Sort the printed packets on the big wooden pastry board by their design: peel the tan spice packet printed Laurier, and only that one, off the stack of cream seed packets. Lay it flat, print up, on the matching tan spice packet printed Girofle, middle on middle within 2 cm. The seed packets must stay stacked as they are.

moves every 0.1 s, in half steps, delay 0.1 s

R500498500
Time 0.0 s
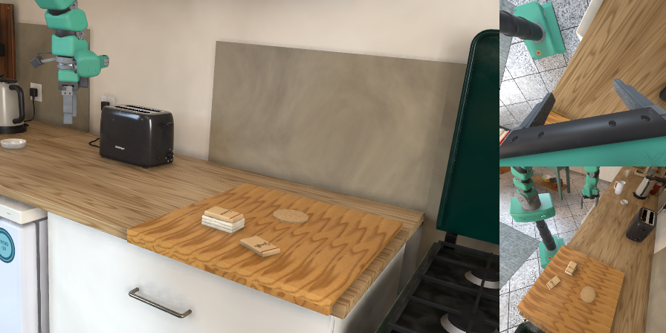C514 R387559576500600500475500597110e367462529

R510496495500498498500
R527496486502494496500
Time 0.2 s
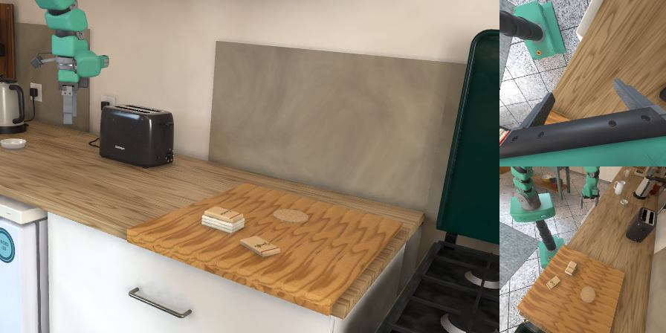C514 R387559576500600500475500597110e368462529

R554496474507490493500
R581498463509486491500
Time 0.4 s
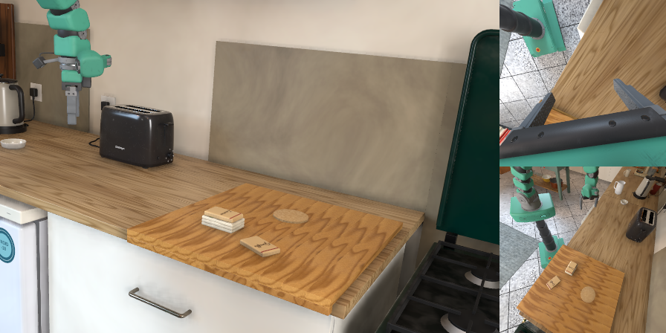C514 R391559574502600501473500596110e369461528

R598500456509482489500
R604498454509480487500
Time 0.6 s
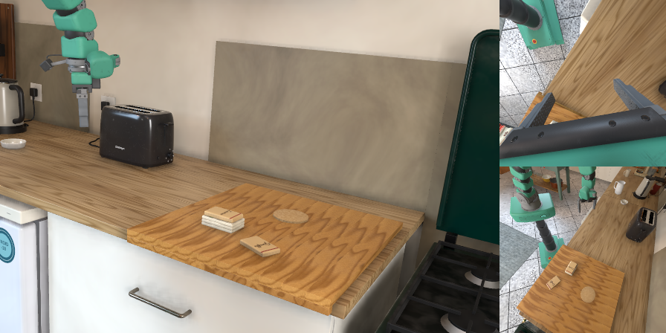C514 R403559568506600505465497594110e376460521

R606498457509480485500
R604500452509482485500
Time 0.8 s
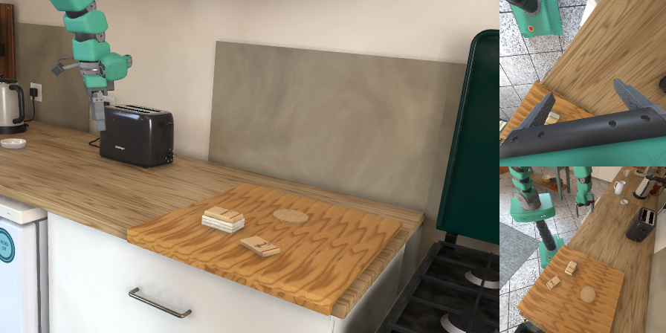C514 R411559565509599509460496592110e379460518

R604502454509482485500
R604502454509480485500
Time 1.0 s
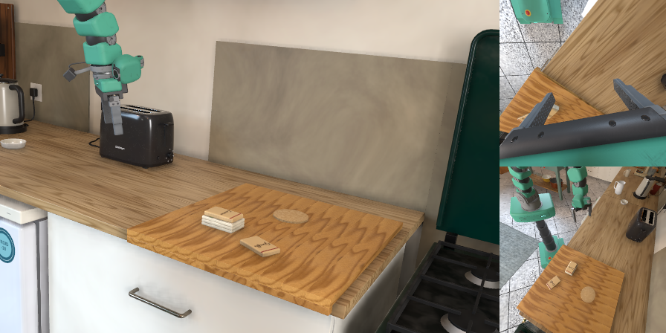C514 R422560560513598513454495589110e385459513

R606504459511480485500
R606508457509482485500
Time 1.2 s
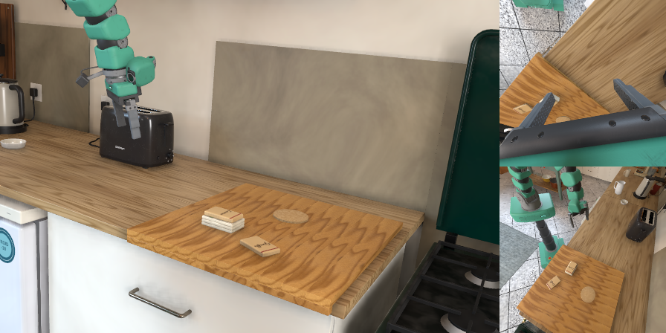C514 R433560555516597517447494585110e392460507

R604510458509482485500
R602514458509482485500
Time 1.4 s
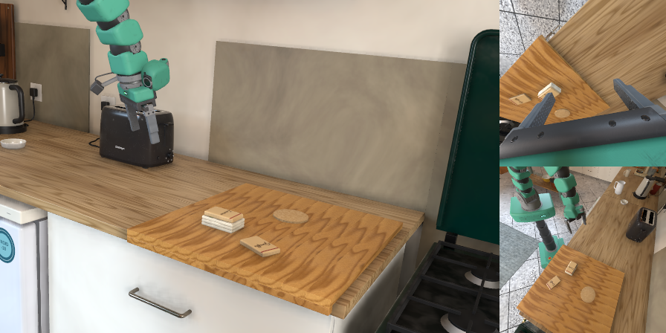C514 R444561551520596522441494581110e399461501

R604516460511482485500
R604520460511480485500
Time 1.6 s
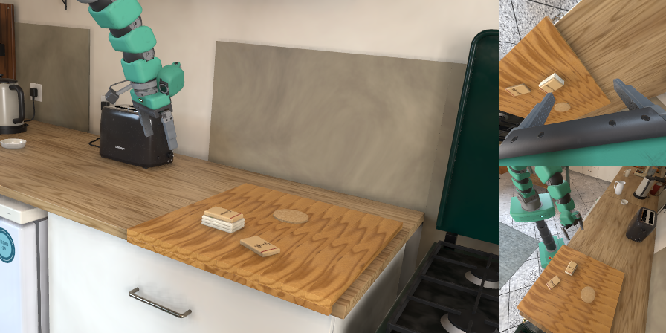C514 R455563547523594527435494576110e407464495

R603526462511480485500
R601532466511482485500
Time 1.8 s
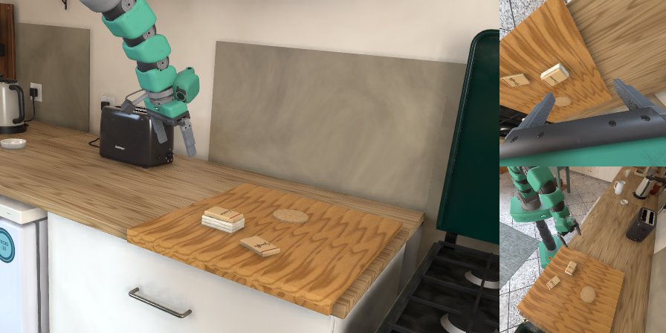C514 R465566543524591532429494571110e415468488

R597540472509482485500
R594548476509482483500
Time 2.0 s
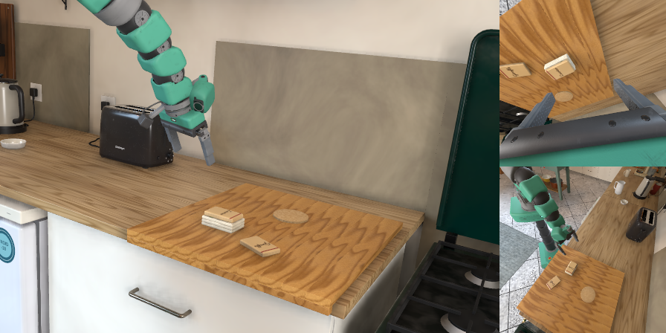C514 R476570540526589537425495565110e424474482

R582562485509482485500
R567574493509484485500
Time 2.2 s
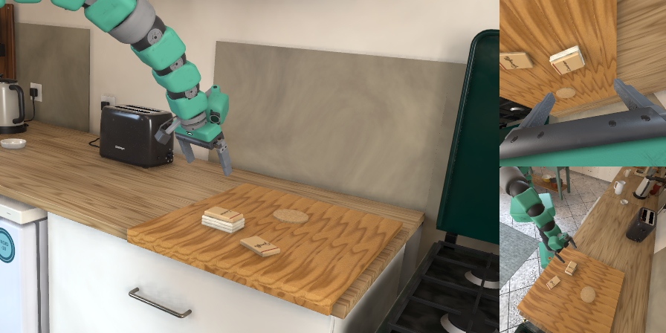C514 R487577537527586543419496558110e434486474

R546566502509488487500
R522548504505492490500
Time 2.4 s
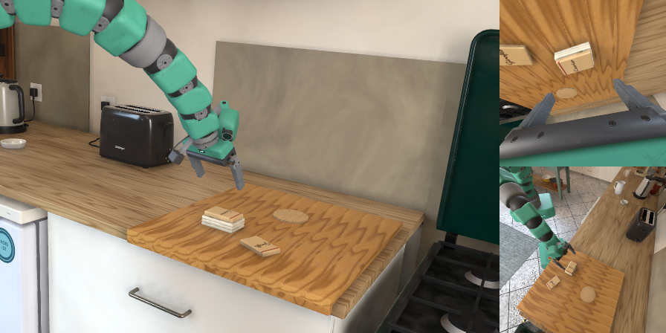C514 R492583537528584547416498555110e436491473

R508526503503496492500
R502510502
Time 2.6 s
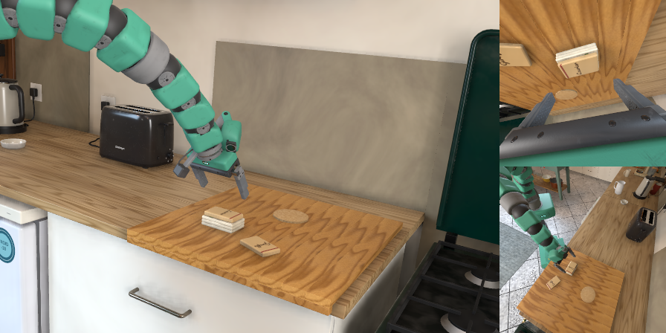C514 R493588538529582549415499552110e439498472

hold
hold
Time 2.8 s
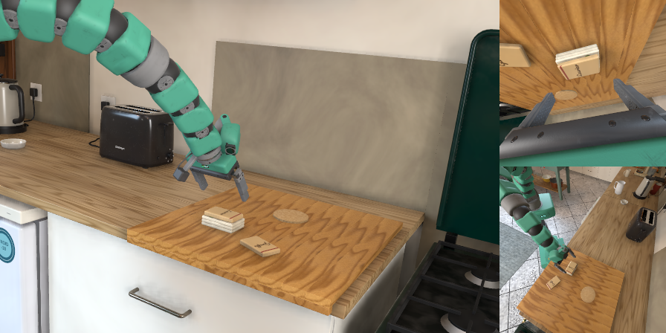C514 R494589538530582549415500552110e439499472

hold
hold
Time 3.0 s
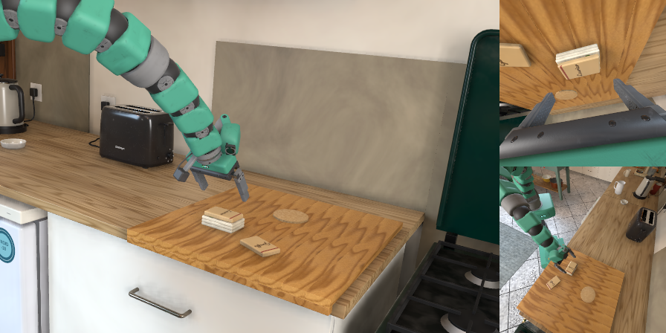C514 R494589538530582549415500552110e439499472

hold
R500492502
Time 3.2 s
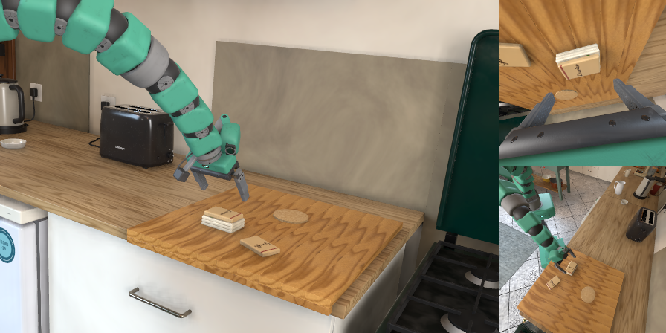C514 R494589538530582549415500552110e439499472

hold
hold
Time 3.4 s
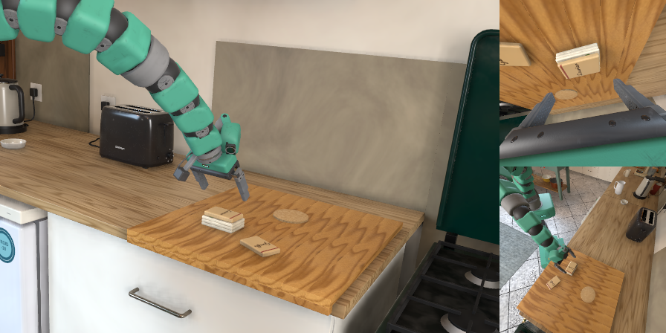C514 R494588538530582549415500552110e439499472

hold
R500506502
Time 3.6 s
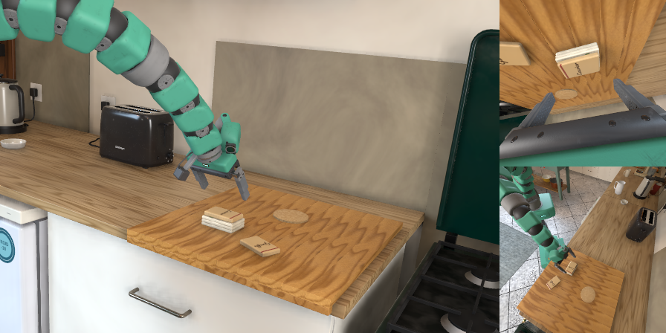C514 R494588538530582549415500552110e439499472

R500516504
R502526506500498500500
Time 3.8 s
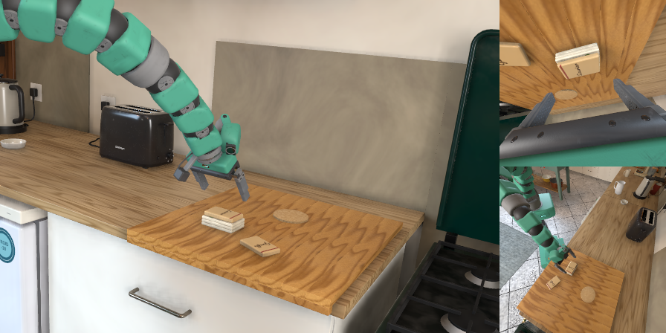C514 R494590538530582549415500552110e439500473

R502530506
R500534506e511524515
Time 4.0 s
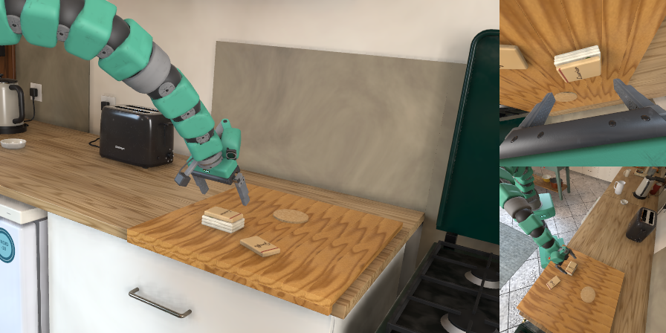C514 R494593539530581550414500551110e439502473

R498536506e513518517
R498534500
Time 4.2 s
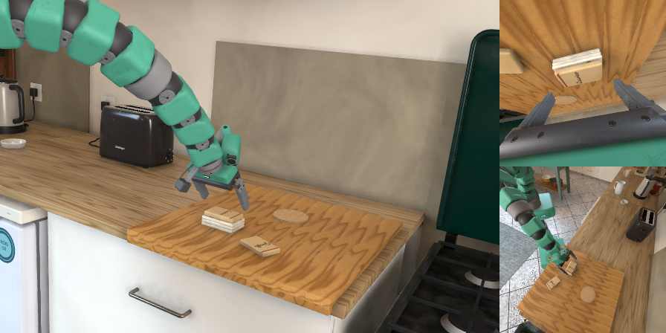C514 R494596540530581550414500551110e440505475

R498526500
R500512500500498500500
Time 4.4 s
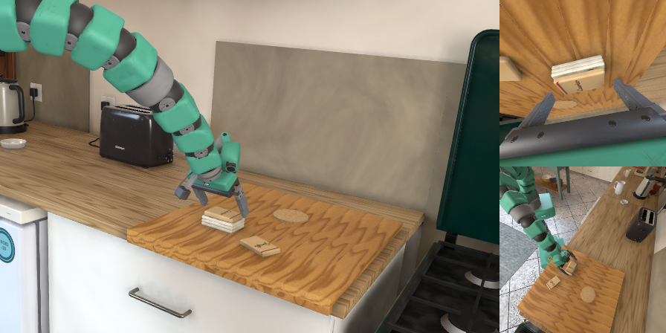C514 R494600540530582550414500551110e441507476

R498508502
R498502500
